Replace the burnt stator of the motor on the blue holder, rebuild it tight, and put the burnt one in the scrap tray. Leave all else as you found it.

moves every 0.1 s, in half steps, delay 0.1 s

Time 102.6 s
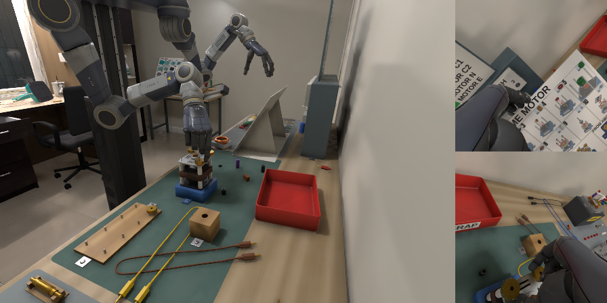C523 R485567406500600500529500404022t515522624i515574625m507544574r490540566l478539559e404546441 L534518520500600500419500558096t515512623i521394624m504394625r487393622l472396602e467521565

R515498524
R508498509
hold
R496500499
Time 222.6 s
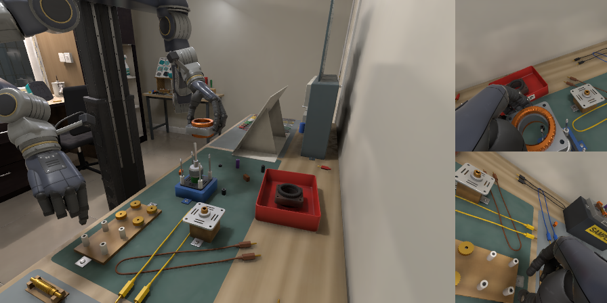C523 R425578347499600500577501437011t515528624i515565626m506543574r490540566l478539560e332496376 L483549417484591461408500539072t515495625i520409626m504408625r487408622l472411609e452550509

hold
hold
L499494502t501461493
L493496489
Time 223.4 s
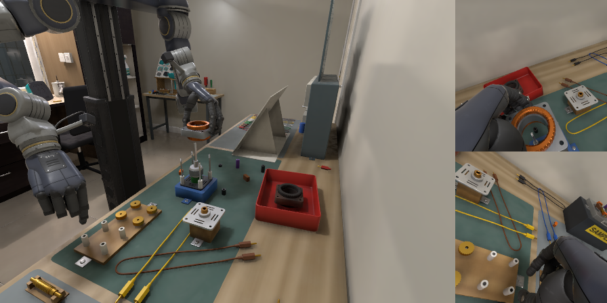C523 R425578347499600500577501437011t515528624i515565626m506543574r490540566l478539560e332496376 L480550410484591461408500539072t514496625i520409626m504408625r487408622l472411609e457550505

L494544494m500512499
L497548503
L498542506
L501530504
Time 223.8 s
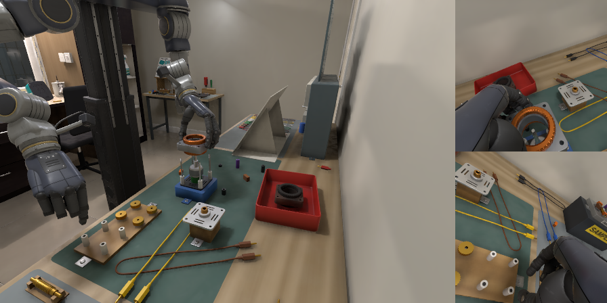C523 R425578347499600500577501437011t515528624i515565626m506543574r490540566l478539560e332496376 L478560406484591462408500539072t514496625i520409626m503408625r487408622l472411609e454550507

L501518504
L501510504
L501506504
L501510504
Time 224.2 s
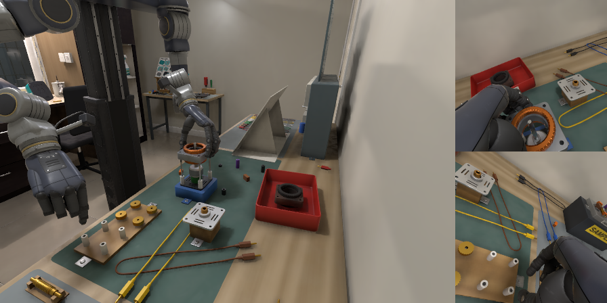C523 R425578347500600500577501437011t515528624i515565626m506543574r490540566l478539560e332496375 L478566406484591461408500539072t514496625i520409626m503408625r487408622l472411609e451550510

L499516504
L499524504t503463495i500520500m501512499
L499530504
L501534504
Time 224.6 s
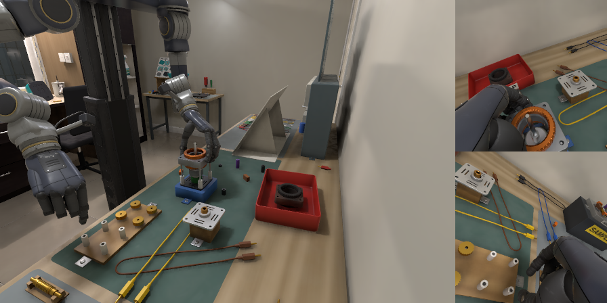C523 R425578347500600500577501437011t515528624i515565626m506543574r490540566l478539560e332496375 L478572406484591461408500539072t514496625i520409626m503408625r487408622l472411609e449550512

L501532504t503461493i500522499
L499526504t504458492i500523498m501513498
L499518504
L499508504
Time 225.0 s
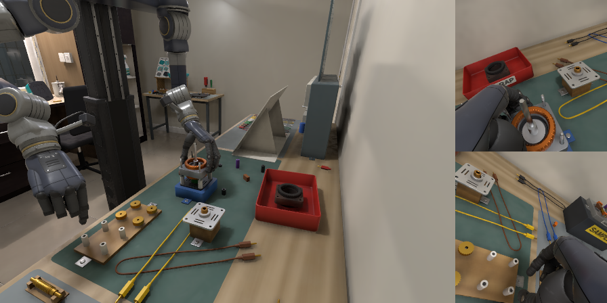C523 R425578347500600500577501437011t515528624i515565626m506543574r490540566l478539560e332496375 L478579407484591461408500539072t515496625i520409626m504408625r487408622l472411609e447550513

Lt503461493i500521499m500512499r500506500
L499498504t502464494i500520499
Lt501469496i500517500m500510499r500505500
Lt501473497i500514500m501509499
L499494504t501475498i500513500m501508499
hold
Lt500475498
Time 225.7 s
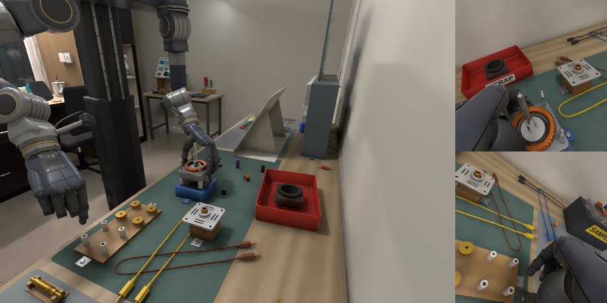C523 R425578347500600500577501437011t515528624i515565626m506543574r490540566l478539560e333496375 L478581407484591461408500539072t515496624i521409625m504409625r487409621l472411609e447550514

Lr501504500
R499506504 L499500502t500484500i500508501m500505500r500502500
R496526505498504499500 Lt500497500i500501500m500501500r500501500
R494542504499506497500 Lt501501500i500499500m500499500r500499500l500499500
R496546505 L499502502t501502500i500497500m500497500r500497500l500497499
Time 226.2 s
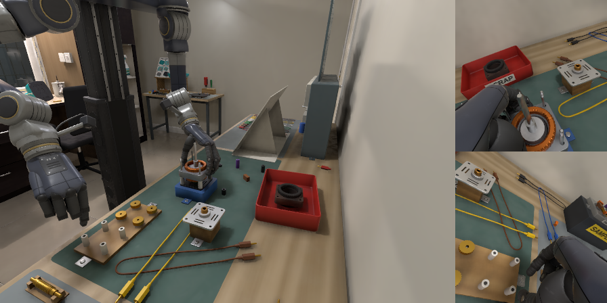C523 R424581348500600500577500436011t515528624i515565626m506543574r490540566l478539560e332499377 L478581406484591461408500539074t515497624i521409626m504408625r487408621l472411609e447550514

R499542504 L499490502t500503500i500496500m500496500r500496500l500496499
R499538502 L499460504t500507500i500494500m500494500r500494500l500493497
R499530502 L499430504t500510500i500493500m500492500r500492500l500491496
R499514502 L499416502t500507500
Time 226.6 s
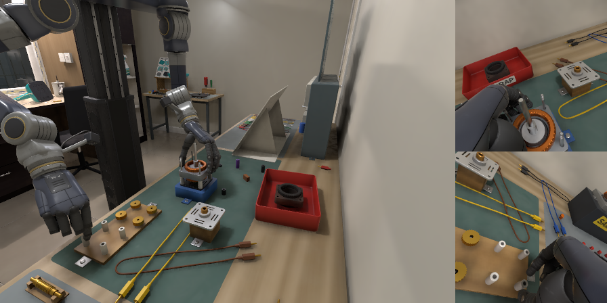C523 R424591348501600500576500435011t515528624i515565626m506543574r490540566l478539560e334507380 L478577406484591461408500539083t515502624i521403625m504404625r487404621l473408608e448550513

R499502502 L501412504t500502500l499493497
L503414511l499495498
L507432530500502500500
L517470564500504500500
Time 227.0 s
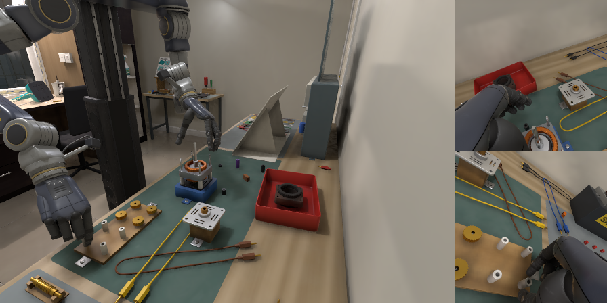C523 R424593348501600500576500435011t515528624i515565626m506543574r490540566l478539560e334509381 L478558407484591461408500539095t515508624i521398625m504398625r487398621l472400605e454550507

R499498504 L524504594499506502500
L527516605500506500500
L527518605500506500500
L526520603500506500500
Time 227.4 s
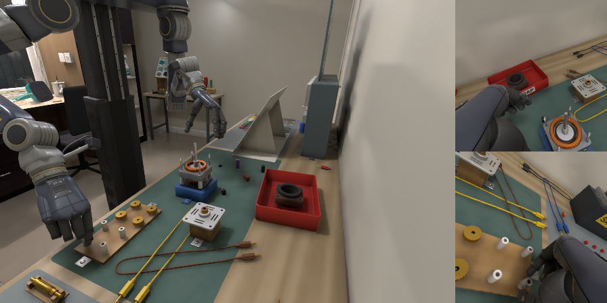C523 R424593348501600500576499435011t515528624i515565626m506543574r490540566l478539560e334509381 L483557427482591462410500543095t515508624i521399626m504398625r487398621l472400605e433548521

L526522603500506500500
L523522604501506498500
L519522603501506498500
L517524604502506501500
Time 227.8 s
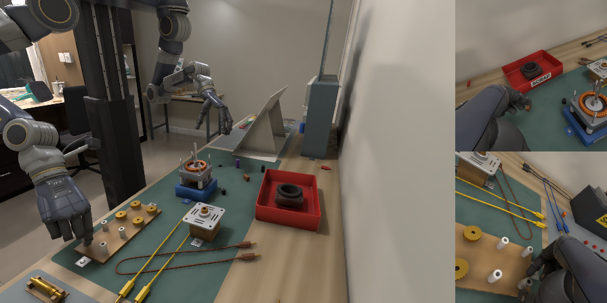C523 R424593348501600500576500435011t515528624i515565626m506543574r490540566l478539560e334509381 L488561447480590462411500546095t515508624i521399626m504398625r487398621l472400605e418542525

L517526604500506500500
L515528604500506500500
L513528603500506500500
L513528603500506500500
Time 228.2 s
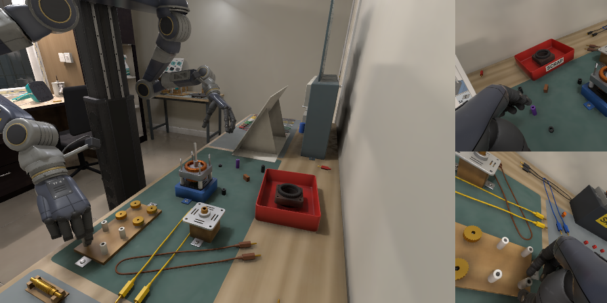C523 R424593348501600500576499435011t515528624i515565626m506543574r490540566l478539560e334509381 L491566469479591463414500550095t515508624i521399626m504398625r487398621l472400605e408537526

L513526603500508500500
L513526603500508500500
L511526596502506501500
L510522581502504501500
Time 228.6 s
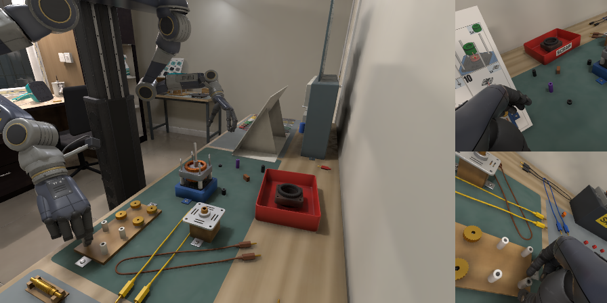C523 R424593348501600500576499435011t515528624i515565626m506543574r490540566l478539560e334509381 L493572492477590464416501555095t515508624i521399626m504398625r487398621l472400605e409538523

L506516559500504500500
L503508530
hold
hold
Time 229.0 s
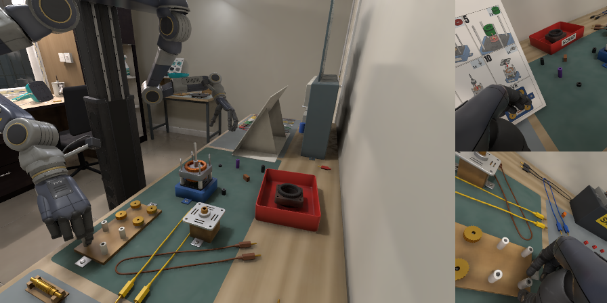C523 R424593348501600500576499435011t515528624i515565626m506543574r490540566l478539560e334509381 L495576504476590464418501557095t515508624i521399626m504398625r487398621l472400605e414541521

hold
hold
Rt500502500i500496500
Rt500505500i500493500
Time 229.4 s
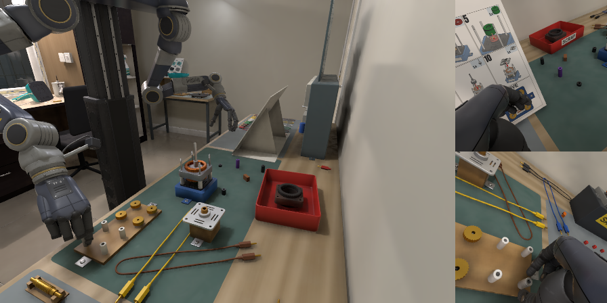C523 R424593348501600500576499435011t515528624i515565626m506543574r490540566l478539560e334509381 L495576504476591465418500557095t515508624i521399626m504398625r487398621l472400605e414541521

hold
Rt500504500i501493500
Rt500504500i501493500
Rt500504500i500497499
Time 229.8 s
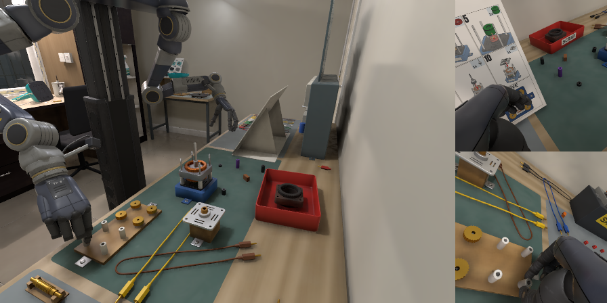C523 R424593348501600500576499435003t515533624i516558626m506543574r490540566l478539560e334509381 L495576504476591465418500557095t515508624i521399626m504398625r487398621l472400605e414541521

Rt500503499i501494498
Rt501507497i502490496m500500498r500500498l501500498
Rt501511496i502486495m501500497r500500497
R499494502m501500497r500500497l501501497
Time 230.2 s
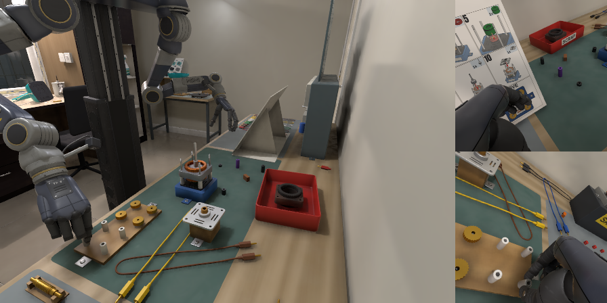C523 R424593348501600500576499435001t515534624i516557626m506543573r490540565l479539559e334509381 L495576504476591465418500557095t515508624i521399626m504398625r487398621l472400605e414541521

R499466502m500500497r500500497
R502436507m500500497r500500497l501500498
R519424525i502488496m500500497r500500497l500500498
R537428548e507494490
